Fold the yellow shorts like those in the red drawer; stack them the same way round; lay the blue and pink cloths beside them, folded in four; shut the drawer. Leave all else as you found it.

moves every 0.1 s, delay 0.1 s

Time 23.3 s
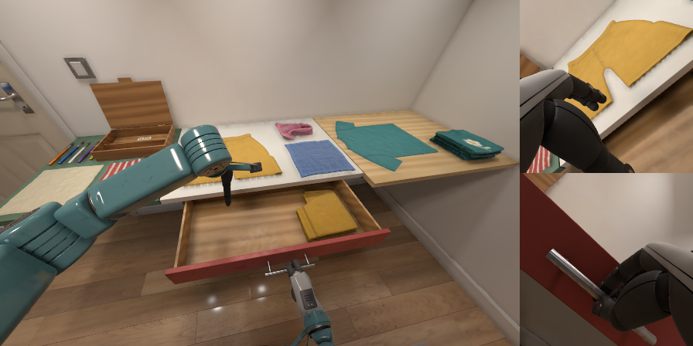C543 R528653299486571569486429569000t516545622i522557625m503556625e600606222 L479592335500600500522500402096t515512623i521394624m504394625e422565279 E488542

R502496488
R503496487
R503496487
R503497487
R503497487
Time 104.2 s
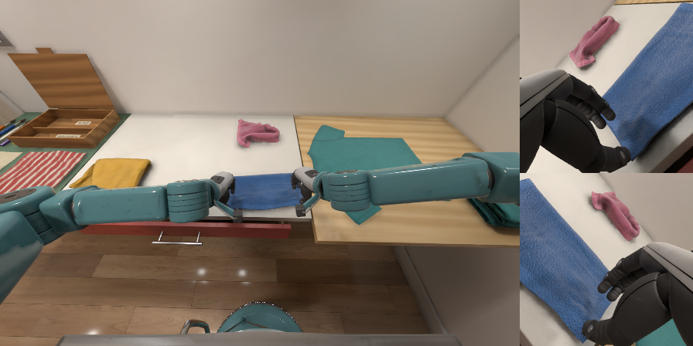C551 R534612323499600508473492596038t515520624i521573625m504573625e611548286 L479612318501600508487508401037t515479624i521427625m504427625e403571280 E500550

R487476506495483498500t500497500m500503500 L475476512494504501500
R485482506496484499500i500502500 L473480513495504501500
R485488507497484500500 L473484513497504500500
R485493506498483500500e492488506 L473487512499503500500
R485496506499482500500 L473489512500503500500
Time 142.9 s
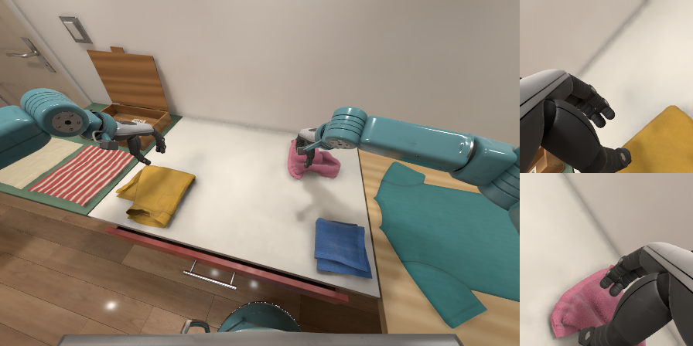C551 R540602350499600505485495599055t515512624i521582625m504582625e608552287 L423593342500600499467499406040t515481624i521426625m504426625e377548259 E500550

R516500494499504500500 B501498518
R515500495500504500500 B501498516
R514501495500503500500 B500498515
R513500495500503500500 B500498514
R512500495500503500500 B500498513
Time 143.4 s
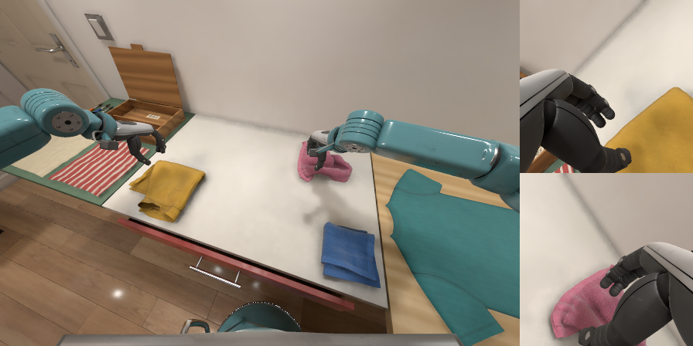C551 R548602347499600504491496599055t515512624i521582625m504582625e614552282 L423593342500600499467499406040t515481624i521426625m504426625e377548259 E500550

R511500497500502500500 B500499512
R510500497500502500500 B500499511
R507500496500502500500 B500499509
R507500497 B500499507
R506500498500501500500 B500499506
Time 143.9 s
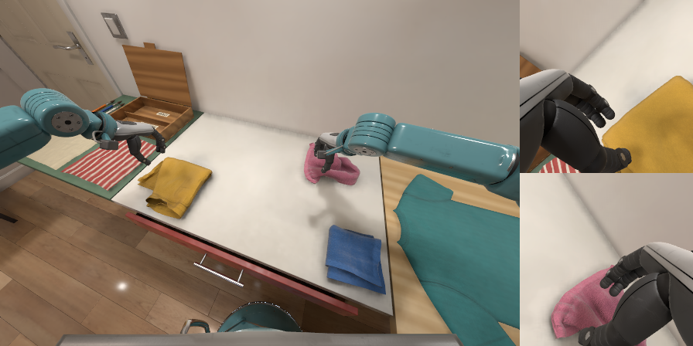C551 R553602346499600505495495600055t515512624i521582625m504582625e617552279 L423593342500600499467499406040t515481624i521426625m504426625e377548259 E500550

R504500499500501500500 B500499505
R502500499 B500500503
hold
hold
hold
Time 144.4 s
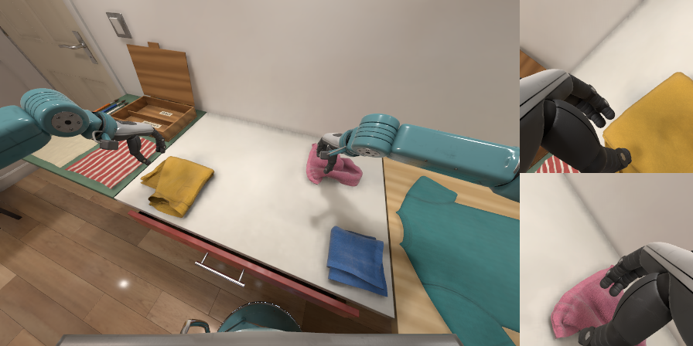C551 R555602345499600505496495600055t515512624i521582625m504582625e619551279 L423593342500600499467499406040t515481624i521426625m504426625e377548258 E500550

R501500503500496500500
R501500507499492500500i500499500m500499500
R503501511499488499500
R503501513499484499500t501501500
R503502513499483500500
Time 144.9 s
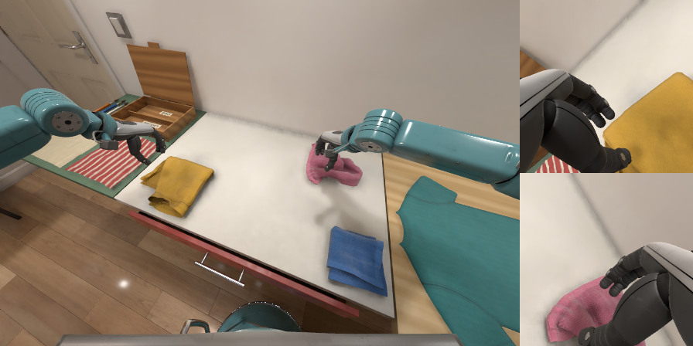C551 R556602348500600503483497598055t515512624i521581625m504581625e619551278 L423593342500600499467499406040t515481624i521426625m504426625e377548258 E500550

R502502513499482500500
R502503513500482500500t500501500i500499500m500499500
R501504513500482499500m501500500
R501505512499482499500t500505500i500497500m500499500
R501505512499482499500t500501500i500499500m500499500
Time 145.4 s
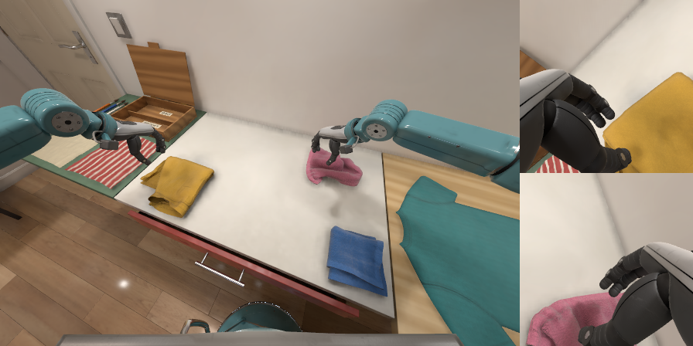C551 R556604355500600502453498588053t515513624i521580625m504581625e618550279 L423593342500600499467499406040t515481624i521426625m504426625e377548258 E500550

R500505511499482500500t500504500i500498500m500498500
R500506510499482499500t500499500i500499500m500500501
R500507510500482499500i501500500m500499500
R499508509500482499500t500499500i501500500m500499500e486503511
R499509509499482499500i499500500
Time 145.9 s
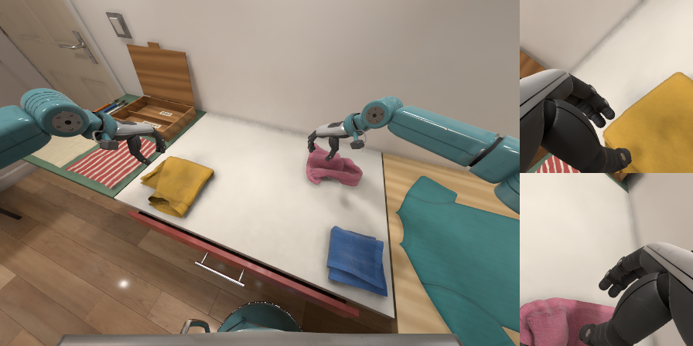C551 R557607360500600500427500568049t515515624i521579625m504580626e613552284 L423593342500600499467499406040t515481624i521426625m504426625e377548258 E500550

R499510509499482499500i499500500
R499514507499484499500
R498518507500486499500
R498522506500489500500
R498524505500491500500
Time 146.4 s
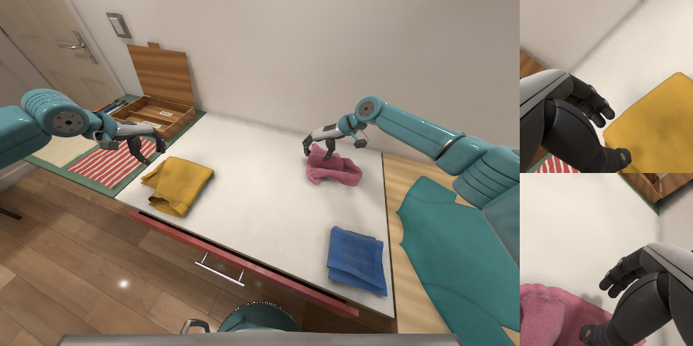C551 R556614364502600499411502545049t515515624i521579625m504579625e603556290 L423593343500600499467499406040t515481624i521426625m504426625e377548259 E500550

R498521503500493499500
R498516502501495499500
R499509501
hold
hold
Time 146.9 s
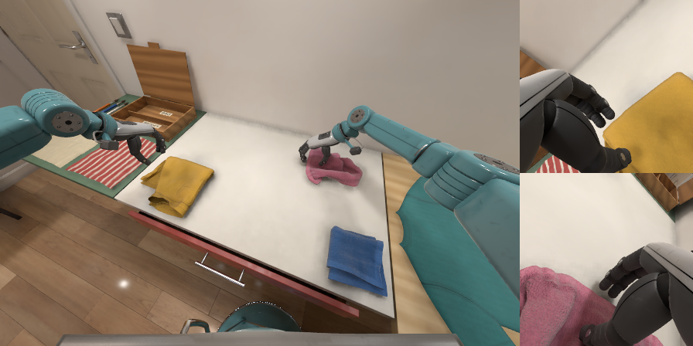C551 R555622366502600499407502537049t515515624i521579625m504579625e595561293 L423593343500600499467499406040t515481624i521426625m504426625e377548258 E500550

hold
R501501500
R501503500
R500505500
R500506500
R500506500
R500506500
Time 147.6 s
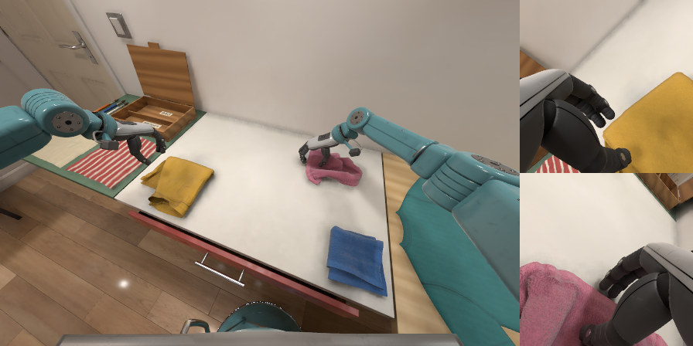C551 R555624366502600499407502537049t515515624i521579625m504579625e594561293 L423593343500600499467499406040t515481624i521426625m504426625e377548258 E500550

R500506500
R500506500
hold
R501506499
Rt500502500
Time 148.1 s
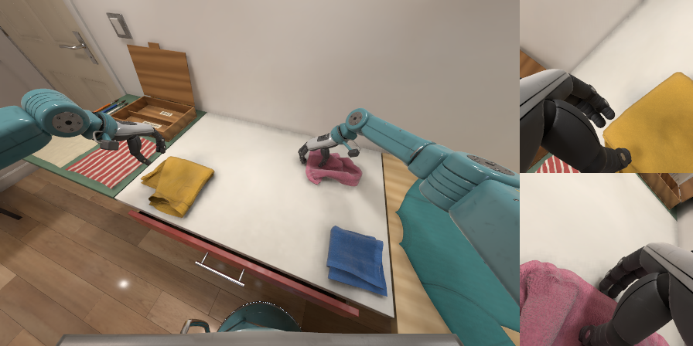C551 R555625366503600499407503537050t515514624i521579625m504579625e593562293 L423593343500600499467499406040t515481624i521426625m504426625e377548259 E500550

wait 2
Rt500501500
Rt500508499i500495499m500497499
R502505499t500502500i500498500m500498500
Rt500500501i500496500m500495500
R501505499t501511499i500494499
R502505499t502527495i500484497m500492498
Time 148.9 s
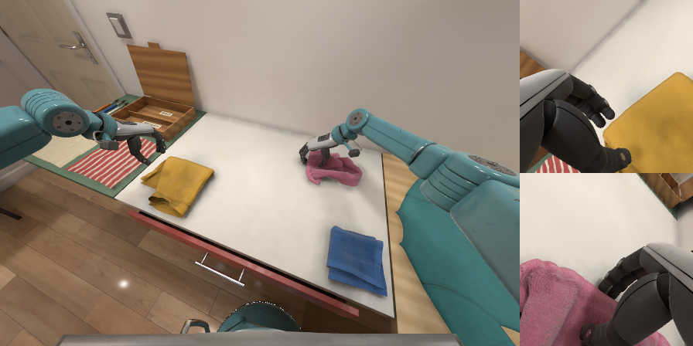C551 R555625366503600499407503537044t515516624i521575625m504575625e594562293 L423593343500600499467499406040t515481624i521426625m504426625e377548259 E500550

Rt504541487i500476493m500488496
R501505499t504536486i500479493m500487496
R500503499499500500500t502522490i499485495m500488497
R501502499t501516494i499487496m500493499
R501503499t502518492i499485495m500494499
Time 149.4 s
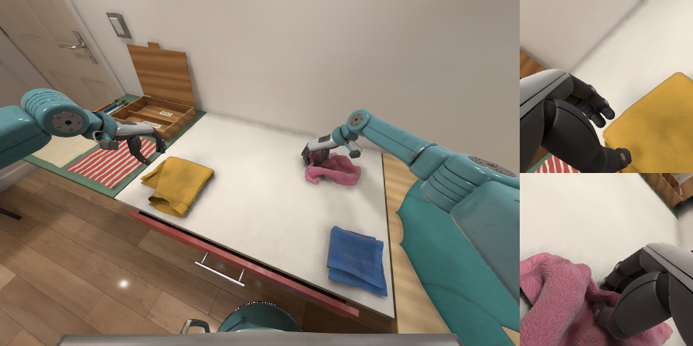C551 R556626365503600499407503537002t517543619i521559622m504561622e594562293 L423593343500600499467499406040t515481624i521426625m504426625e377548259 E500550

R502504499t502516493i500485495m501494499
Rt502516493i500484495m501493499
R503505499t501515494i499485495
Rt502520491i498482493m500492498
R503506498t501519492
R504506498t503524488i500479491m500491497
Rt504526486i501477490m500490496
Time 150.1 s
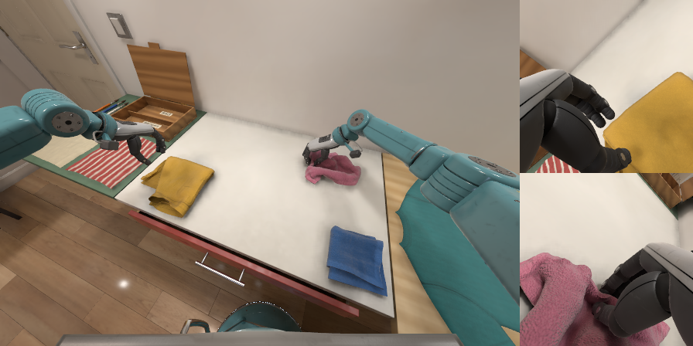C551 R556625366502600499407503537001t516543621i519558624m504558623e594562293 L423593343500600499467499406040t515481624i521426625m504426625e377548259 E500550

R504506499
R504505499t505527486i502476490m501490496
Rt504528485i500476489m501489495
R503506498
Rt503529484i498476488m501489495
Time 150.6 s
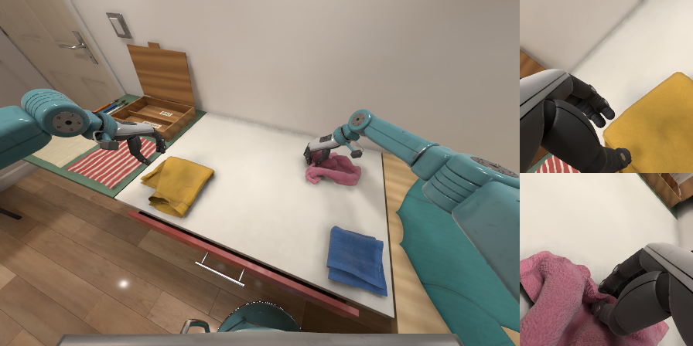C551 R557625365502600499407503537000t517543621i522557625m504557624e595562293 L423593343500600499467499406040t515481624i521426625m504426625e377548259 E500550

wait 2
Ri499475488m501489495
hold
R500500501500500500500
R500497500500500499500
R501492499t504530484
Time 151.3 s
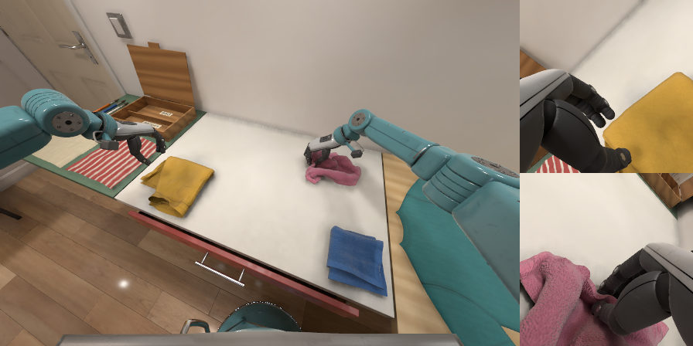C551 R557625365502600499407503537000t516543621i521557625m503556624e595562292 L423593343500600499467499406040t515481624i521426625m504426625e377548259 E500550

R500482499500501500500i499475488m502489495
R498472499500501501500
R496467499501502502500i499474487m501488494
R497468498
R497468497500504501500t504530483
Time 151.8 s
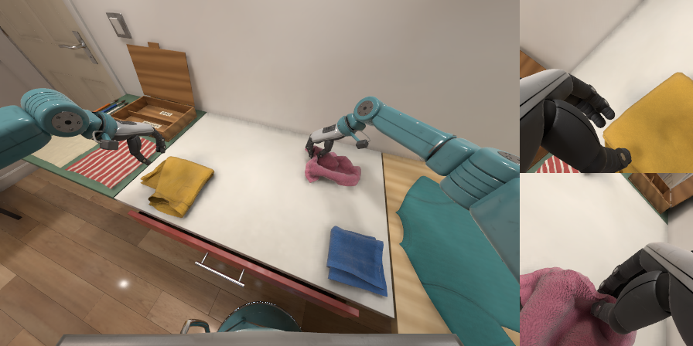C551 R556613365502600500408502539000t517543622i521557625m504556624e599558291 L423593343500600499467499406040t515481624i521426625m504426625e377548258 E500550

R496468496500505500500
R496468495500506500500e513482496
R496469493500506500500
R496469492500506501500
R496469492500506501500
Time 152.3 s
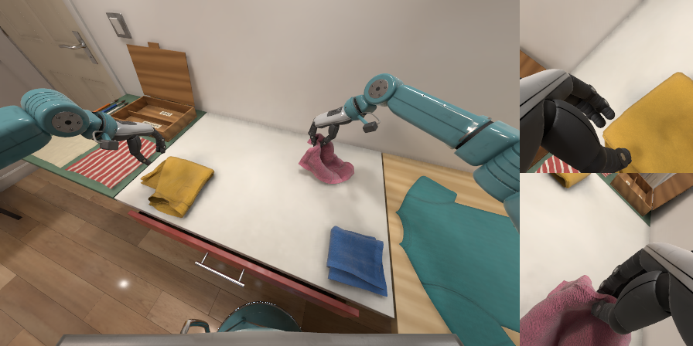C551 R554596362502600500412501547000t516543622i521557625m504556624e606550289 L423593343500600499467499406040t515481624i521426625m504426625e377548258 E500550

R496468492500506500500
R495469491499506500500
R495470491500506500500i499474487
R495470492500508501500
R495471492501510501500e508483494
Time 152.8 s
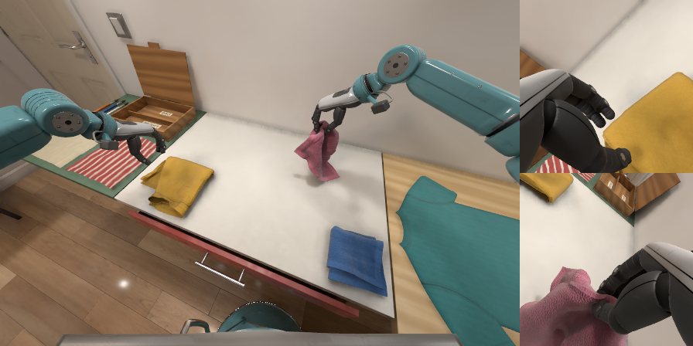C551 R552580357501600500418501557000t516543622i521557625m504556624e611543287 L423593342500600499467499406040t515481624i521426625m504426625e377548258 E500550

R494471491502512502500
R494471491502514502500
R494471490502514502500
R494472490502514502500
R493472490502513502500m501487494
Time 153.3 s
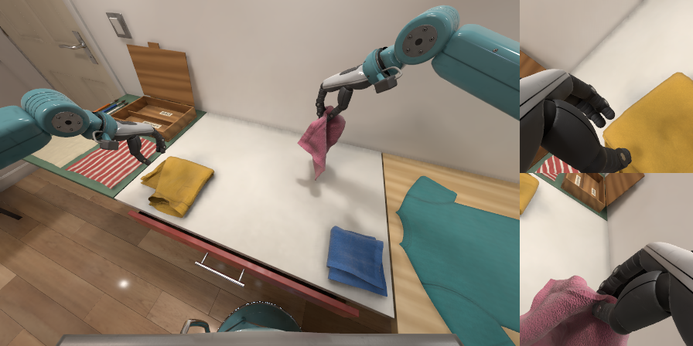C551 R549565353498600504433496574000t515543622i521557625m504556624e614535284 L423593343500600499467499406040t515481624i521426625m504426625e377548258 E500550

R494475492502512502500
R495480493501510501500t505531483
R496485494501508501500i499474487
R496489496501506501500
R498494498
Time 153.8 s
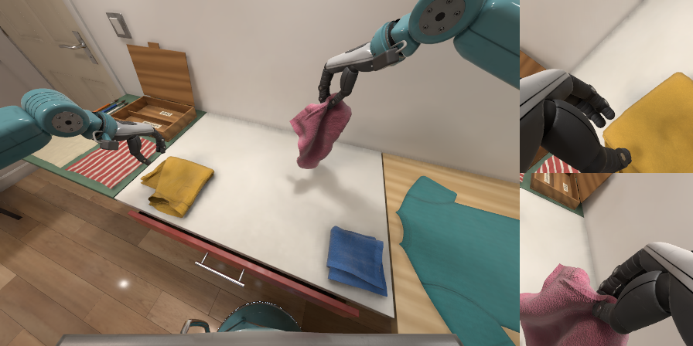C551 R546554349497600507448492585000t515543622i521557625m503556625e615530283 L423593343500600499467499406040t515481624i521426625m504426625e377548258 E500550

Ri499473487
hold
hold
Rt505532482m502487493
hold
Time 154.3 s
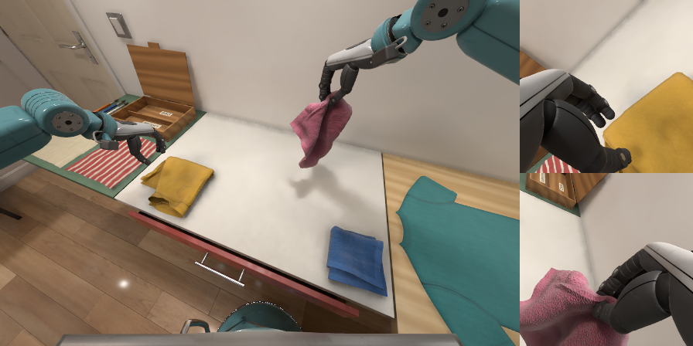C551 R545553349497600507450492586000t515543622i520556626m503556625e615529283 L423593343500600499467499406040t515481624i521426625m504426625e377548258 E500550

hold
hold
hold
hold
hold
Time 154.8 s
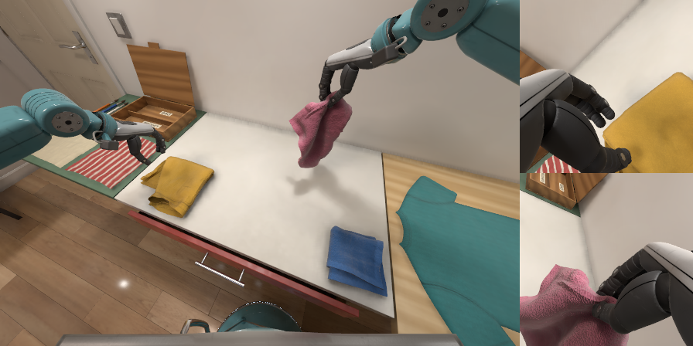C551 R545553349497600507450492586000t515543622i520556626m503556625e615529283 L423593343500600499467499406040t515481624i521426625m504426625e377548258 E500550

hold
hold
hold
hold
hold
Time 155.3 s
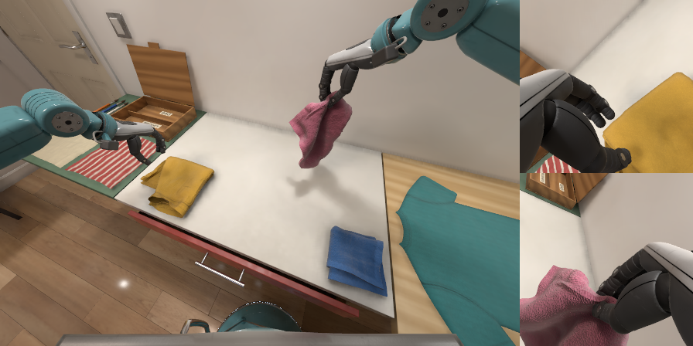C551 R545553349497600507449492586000t515543622i520556626m503556625e615529283 L423593343500600499467499406040t515481624i521426625m504426625e377548258 E500550

hold
hold
L507499501501503499500m500499500
L515497501503506497500t500502500i500498500m500498500
L524495502505510495500
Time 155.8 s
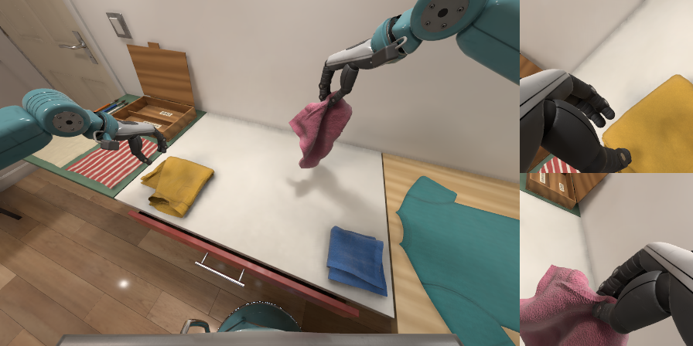C551 R545553349497600507449492586000t515543622i520556626m503556625e615529283 L425593343501600500464501407041t515481624i521426625m504425625e377548259 E500550

L530494503506513494500t500503500i500497500m500498500
L534493504507514493500t500502500
L534493504507514492500t500502500i500498500m500498500
L534493504507514492500
L534494504507514493500t500502500i500498500m500498500
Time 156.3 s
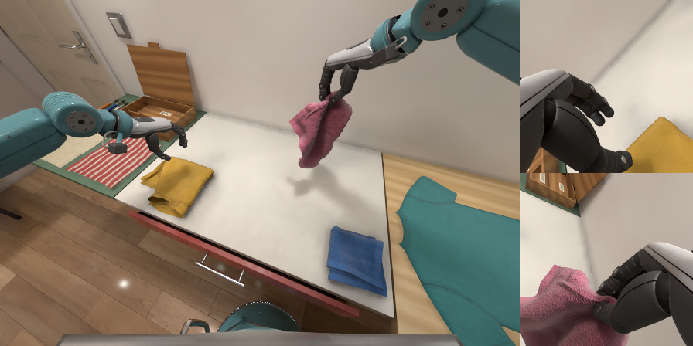C551 R545553349497600507450492586000t515543622i520556626m503556625e615529283 L441589345514599510445516418047t515484624i521422625m504422625e379551262 E500550

L534493505507514493500m500498500
L534493504507514493500t500503500i500498500m500498500
L534494504506515493500m500498500
L533494504506515493500t500502500i500498500m500498500e513508515
L534494505507514493500t500502500i500498500m500498500
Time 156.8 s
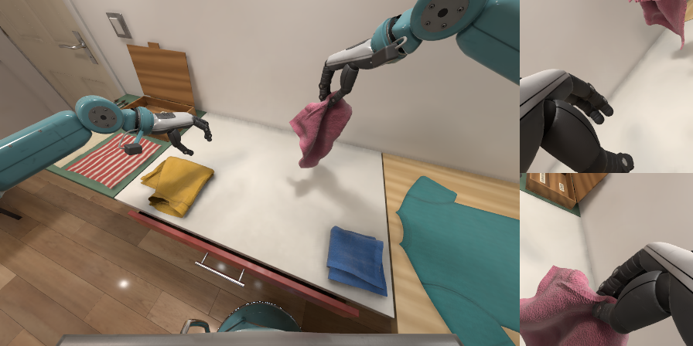C551 R545553349497600507450492586000t515543622i520556626m503556625e615529283 L460586348529594516429533438052t515487624i521420625m504420625e384556268 E500550

L534494505507514493500t500502500i500497500m500498500
L534493504507514492500
L533494504507514493500t501502500i500498500m500498500
Ri499473486 L529495504506512494500
L525496504505511495500t500502500
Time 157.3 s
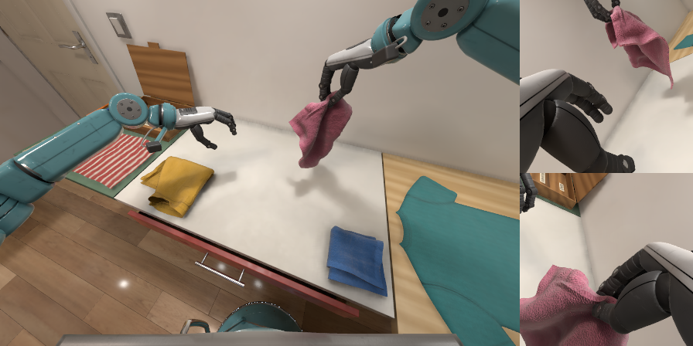C551 R545553349497600507450492586000t515543622i520556626m503556625e615529283 L478582350545587518421548462058t515489624i521417625m504417625e393562277 E500550

L519496503504508496500m500499500
L514497502503506497500t500501500
hold
L502500500
hold
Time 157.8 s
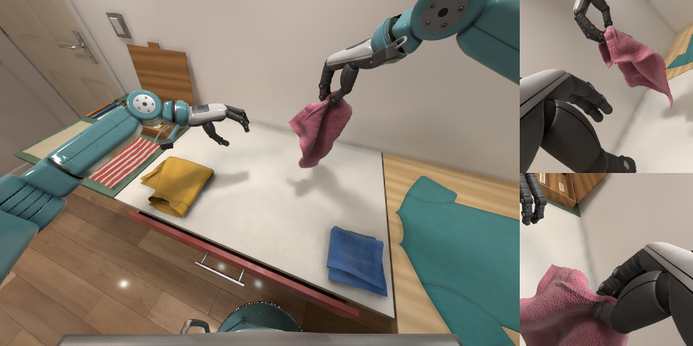C551 R545553349497600507449492586000t515543622i521556626m503556625e615529283 L485580351552584517420554474060t515491624i521416625m504416625e401566282 E500550

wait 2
R497499504501502500500 L496501499499498501500
R493499509501503500500 L491502498498495502500t500499500m500501500
R487498514502504500500 L484503497496492504500e484489491
R484498517503506501500 L480504496495490505500i500501500m501500500e481486490
R482497519504507501500 L479503496495488505500t500499500m500501500e481485489
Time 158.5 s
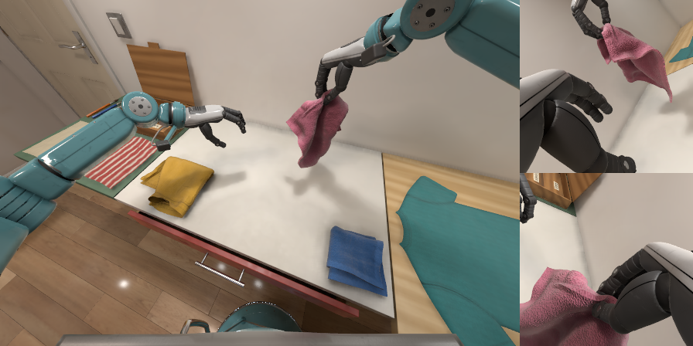C551 R543553352497600509453491588000t515543622i521556626m503556625e612528285 L482581351548586518421551467059t515490624i521416625m504416625e398564280 E500550

R483498520503507501500 L479504496495488505500m500501500
R483497520503507501500 L478503497495489506500t500495500i500503500m500502500
R483498520503507501500 L478505496494489506500t500498500i500502500m500502500
R482497520504507501500e479494511 L479504496494488506500t500495500i500503500
R482497519504507500500 L479504496494488506500t500499500i500501500m500502500
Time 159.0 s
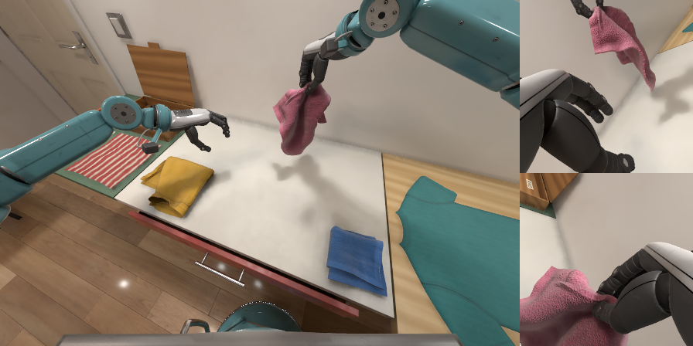C551 R534552363496599514464485592000t515543622i521556626m503556625e602527292 L470584349535592518425539446054t515487624i521419625m504418625e389557274 E500550

R483497519504506500500 L479504496495489506500
R483498520503506501500 L478504497495489505500m500501500
R483498520503507501500 L478504497494488505500i500501500m500501500
R482498520504507501500 L479504496494488506500i499500500
R482497519504507501500 L479504496495489506500t500496500i500503500m500502500
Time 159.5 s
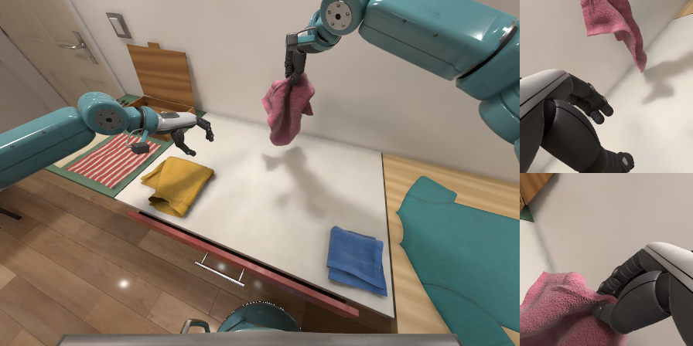C551 R524551373497598520476480595000t514543622i521556626m503556625e589525297 L458586346523596514436526428051t515486624i521420625m504420625e384553269 E500550

R483498519503507501500 L479505497495489506500t500498500i500502500
R483498520503507501500 L478505497494488506500t500495500i500503500m500502500
R483498520504507501500 L479504497494488506500t500499500i500501500
R482497520504507501500 L479504496495489506500t500497500i500502500m500501500
R483497520504506501500 L479504497495489505500t500501500i500500501
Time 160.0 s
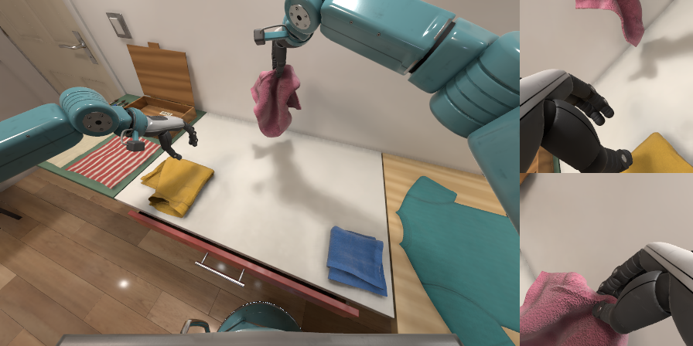C551 R515549383498597526488474596000t514543622i521556626m503556625e574524301 L447589344510599508450512414045t515482624i521423625m504422625e381550266 E500550

R484498517503506501500 L481504497495490505500i500501500m500501500
R487499514503505500500 L484504498496491504500
R490498511502504500500 L488503498497494503500
R493498508502503500500 L491501499498495503500e499495500
R496499504 L495500499
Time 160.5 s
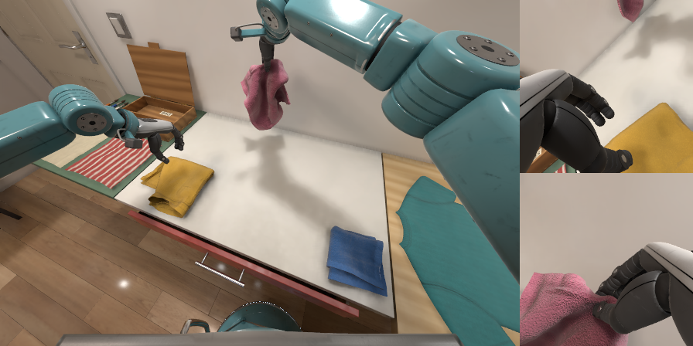C551 R508548392500595530498470595000t514543622i521556626m503556625e557524301 L437591343502600501465502406044t515483624i521424625m504423625e380549265 E500550

hold
hold
hold
hold
hold
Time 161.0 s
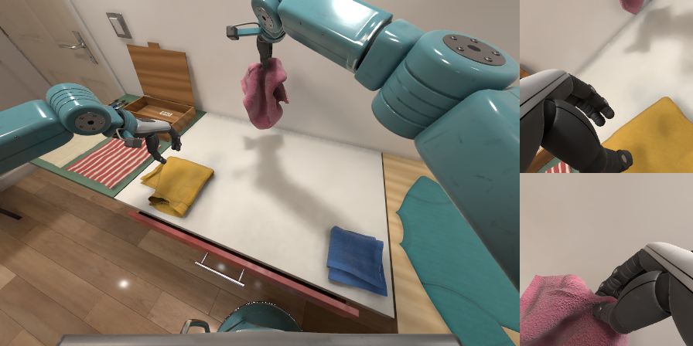C551 R507548393500595531499469595000t514543622i521556626m503556625e555524301 L436590342500600500467500406044t515483624i521424625m504423625e380548265 E500550

B498503496
B492511485
L500500500 B483523469
B475534455
B470543444
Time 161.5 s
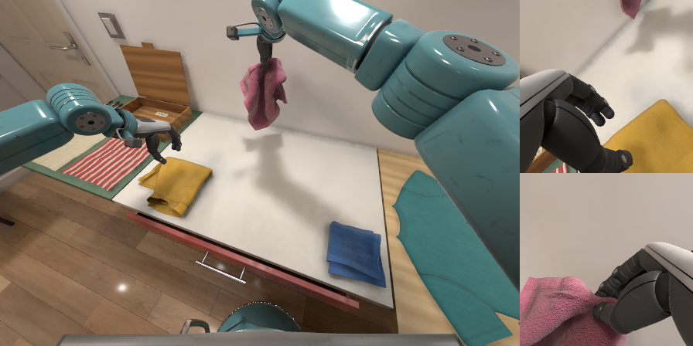C551 R507548393500595531499469595000t514543622i521556626m503556625e554524300 L436591342500600500467500406044t515483624i521424625m504423625e380548264 E500550

B467548438
B467549437
B469545441
R500500501 B473539449
B479530460
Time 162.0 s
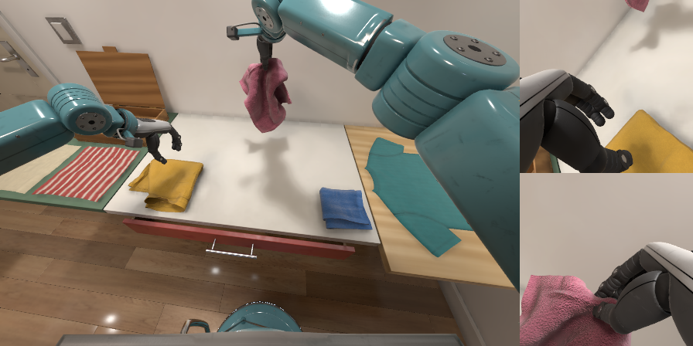C551 R507548393500595531499469595000t514543622i521556626m503556625e555524301 L436590343500600500467500406044t515483624i521424625m504423625e380548265 E500550

B487519475
B496507490
hold
L501501501499500500500
hold
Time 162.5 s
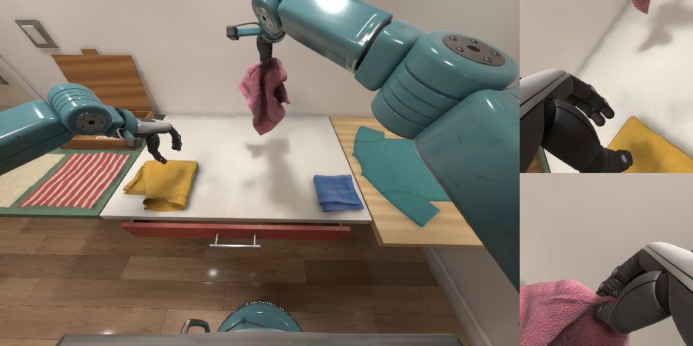C551 R507548393500595531499469595000t514543622i521556626m503556625e555524300 L436591342500600500467500406044t515483624i521424625m504423625e380548265 E500550

L499499499
hold
hold
hold
hold
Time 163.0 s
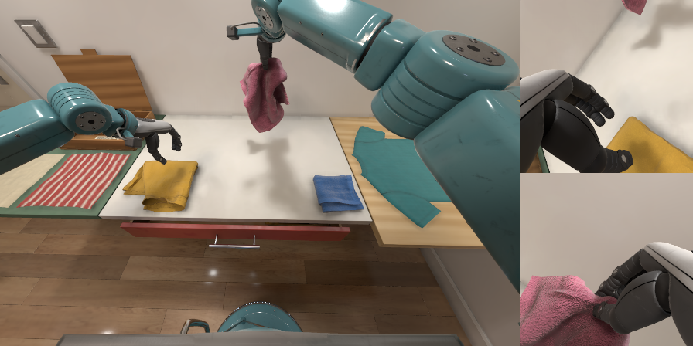C551 R507548393500595531499469595000t514543622i521556626m503556625e554524300 L436591342500600500467500406044t515483624i521424625m504423625e380548265 E500550

hold
hold
hold
hold
hold
